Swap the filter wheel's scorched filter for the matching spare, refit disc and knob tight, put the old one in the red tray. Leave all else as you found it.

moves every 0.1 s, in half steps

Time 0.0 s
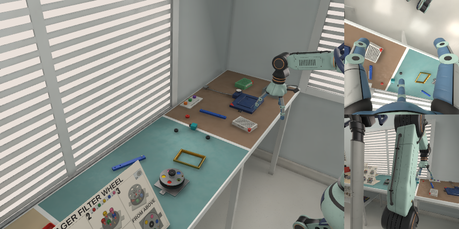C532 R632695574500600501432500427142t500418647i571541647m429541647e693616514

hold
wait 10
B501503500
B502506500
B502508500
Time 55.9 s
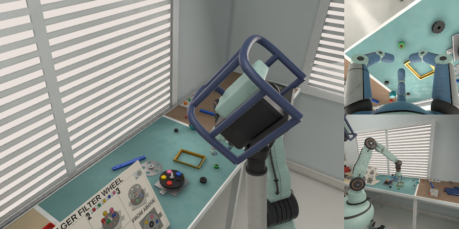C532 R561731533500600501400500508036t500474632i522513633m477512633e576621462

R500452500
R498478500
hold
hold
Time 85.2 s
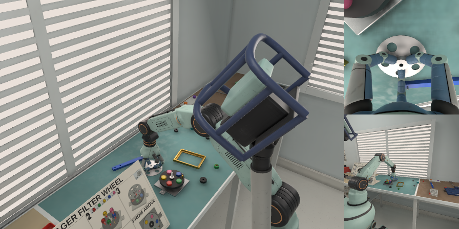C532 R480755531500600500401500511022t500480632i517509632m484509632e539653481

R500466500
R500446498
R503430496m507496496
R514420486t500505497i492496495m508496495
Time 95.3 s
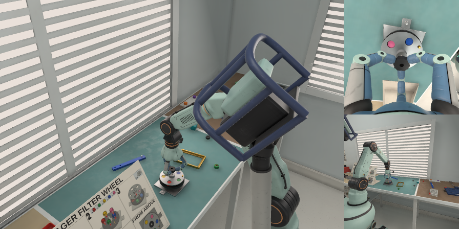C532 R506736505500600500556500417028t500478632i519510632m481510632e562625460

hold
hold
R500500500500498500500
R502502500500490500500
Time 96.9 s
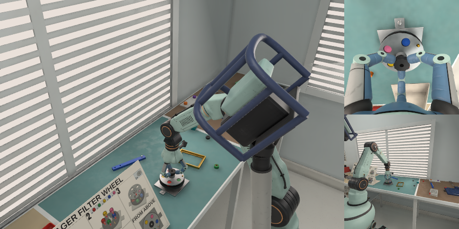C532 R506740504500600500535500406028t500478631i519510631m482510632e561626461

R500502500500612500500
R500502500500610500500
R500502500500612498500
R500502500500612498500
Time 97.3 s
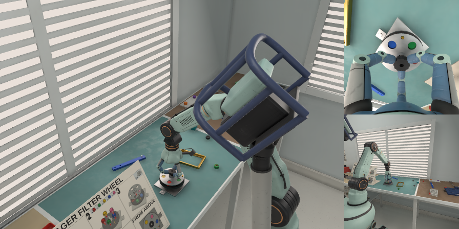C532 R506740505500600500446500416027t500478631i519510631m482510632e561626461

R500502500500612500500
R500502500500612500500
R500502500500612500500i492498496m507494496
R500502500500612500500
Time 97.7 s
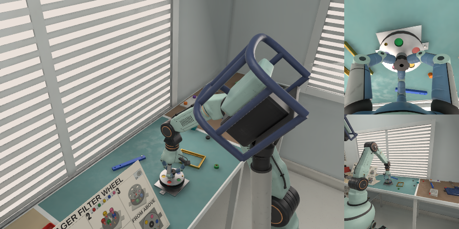C532 R506740505500600500401500484027t500478631i519510631m481510632e561626461

R500502500500612498500
R498502500500612498500
R498502500500612500500
R500502500500610500500
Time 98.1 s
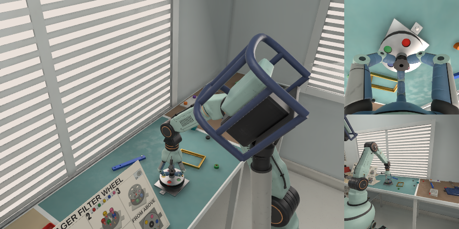C532 R506740504500600500422500562028t500477632i519510631m481509632e561626461

R500502500500610500500
R500502500500612500500
R500502500500614500500
R500502500500612500500
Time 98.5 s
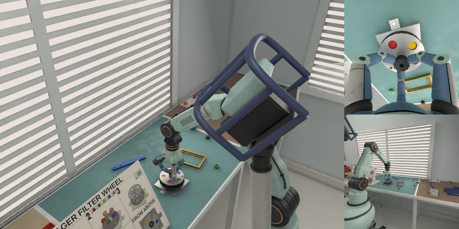C532 R506740505500600500494500600028t500478632i519510631m481509632e561626462

R500502500500612498500
R500502500500612498500
R498502500502612500500
R500502500502612500500
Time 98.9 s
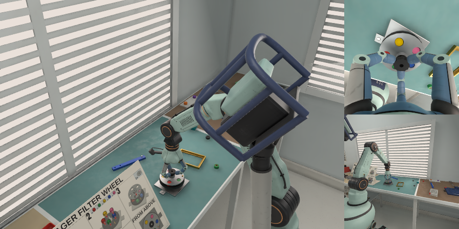C532 R506740505500600500569500572028t500478631i519510631m481509632e561626462

R500502500500612500500
R500502502500614498500
R500502500500612498500
R500502500502610500500
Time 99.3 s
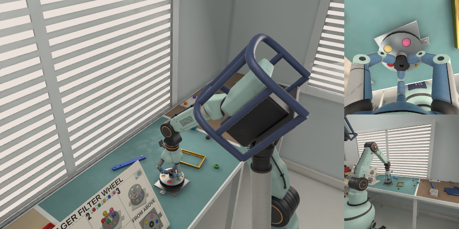C532 R506740505500600500600500496028t500478631i519510631m481509632e561626462

R500502500502604500500
R500502500500566498500
hold
hold
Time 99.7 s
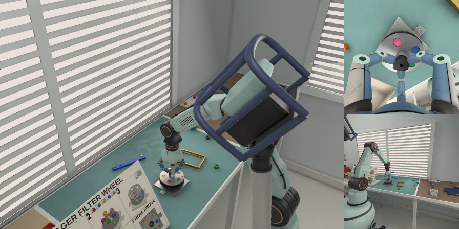C532 R506740505500600500591500458028t500478631i519510631m481509632e561626462

R500502500500500500500
hold
Rt500504498i495498498m506497497
Rt500501499i498499499m502499499
R500502502500498500500t500499500i501500500m499500500
R500502500500496500500t500497500i502502500m497501500
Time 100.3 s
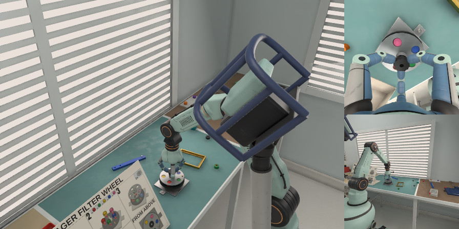C532 R506740505500600500591500458029t500477631i520511631m480510632e561626462

R500502500500488500500t500497500i503502500
R500500500500448500500m498501500
R500498500500404500500m498502500
R498498500500384502500t500499501i501501501
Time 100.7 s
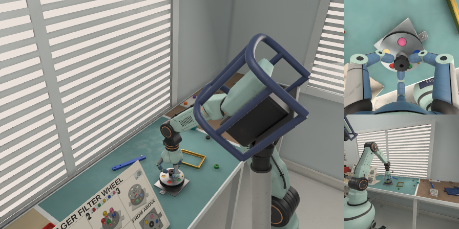C532 R506740505500600500600500495035t500474631i522512631m478511632e561626462

R498500500500382502500m499502500
R500500500500380502500
R502500500500380500500
R502500500500380500500
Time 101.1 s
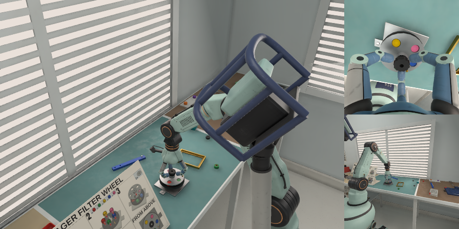C532 R506740505500600501567500574037t500473632i523513632m477513632e561626461

R500500500498382500500
R500500500498382500500
R500500500500380502500
R500500500500378502500
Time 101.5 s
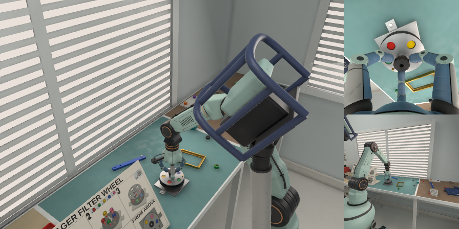C532 R506740504500600500496500600037t500473632i523513632m477513632e561626461

R500500500500380500500
R500500500498380500500
R500500500498380500500
R500500502500380500500
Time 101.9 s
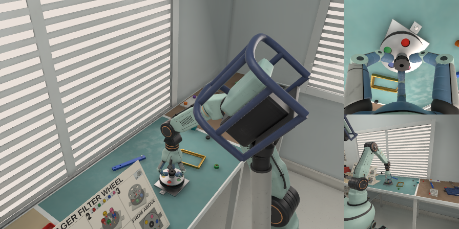C532 R506740504500600500413500549037t500473632i523513632m477513632e561626462

R498500500500380502500
R500500500500380502500
R500500500500380500500
R500500500500382500500
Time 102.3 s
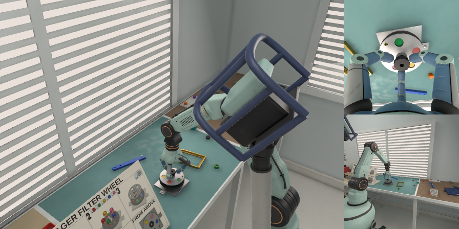C532 R506740505500600500407500463037t500473632i523513632m477513632e561626462

R500500500500380500500
R500500500500380500500
R500500500500380500500
R500500500498382500500
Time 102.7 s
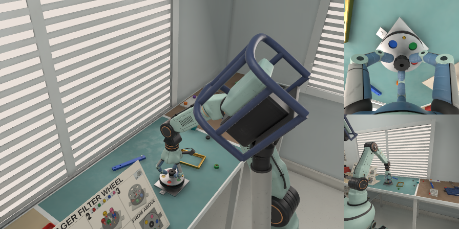C532 R506740505500600500471500404037t500473632i523513632m477513632e561626462

R500500500498380502500t500506500i496498500m504498500
R500500500500380502500
R500500500500390502500i496498500m504498500
R500500500500432500500t500498500i496497500m504498500
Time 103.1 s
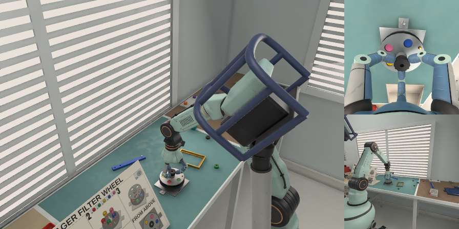C532 R506740505500600500555500416030t500478633i520512633m480511632e561626462

R500500500500484500500t500499499i499499499m502500499
R500500500500546500500t500502498i496497497m505498497
R500502500500594500500t500506497i492495495m508496495
R500500500500618498500t500506497i491495494m508495495
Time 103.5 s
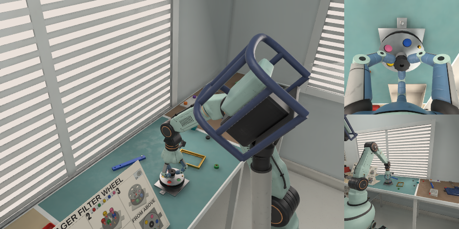C532 R506740505500600500532500405028t500478632i519510632m481511632e561626462

R500500500500620498500i491496495
R500500500502620498500
R500500500502620498500
R500500500500620500500
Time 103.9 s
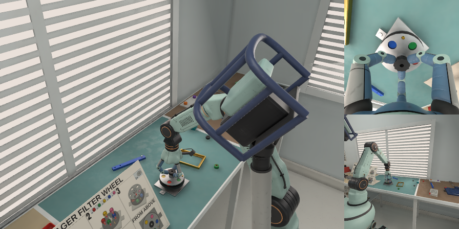C532 R506740505500600500446500416028t500478631i519510632m481511631e561626462

R500500500500620500500
R500500500500622500500
R500500500500622498500
R500500500500620498500
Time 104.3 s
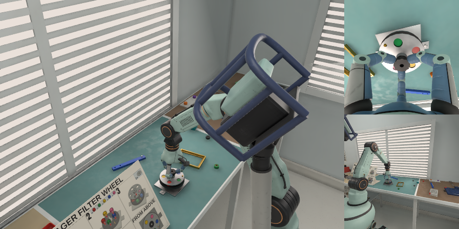C532 R506740505500600500401500490028t500478631i519510632m481511631e561626462

R500500500500620500500
R500500500502620500500
R498500500500620500500
R498500500500618500500
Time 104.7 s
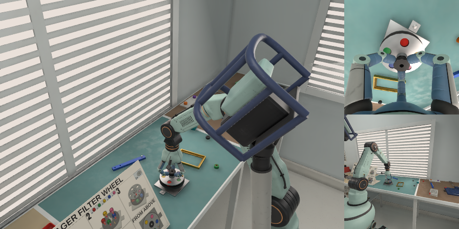C532 R506740505500600500423500563028t500478631i519510632m481510631e561626462

R500500500500620498500
R500500500500622498500
R498500500500620500500
R500500500502622500500
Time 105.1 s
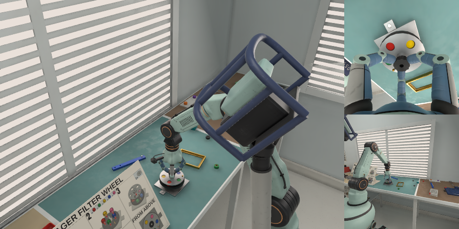C532 R506740504500600500512500599028t500478631i519510632m481510631e561626462

R500500500502620498500
R498500500500618498500
R500500500500620500500
R500500500500622500500
